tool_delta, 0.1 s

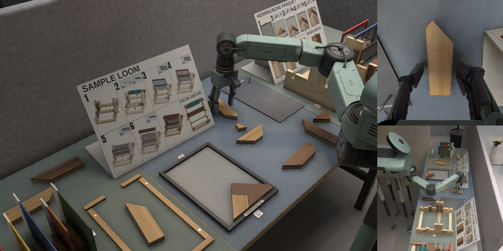R 130 826 1190, 0 100 0, -86 0 -51, 61. Base. Camera 1677, 0 62 79, 100 0 0

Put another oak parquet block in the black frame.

R500500500500500500472
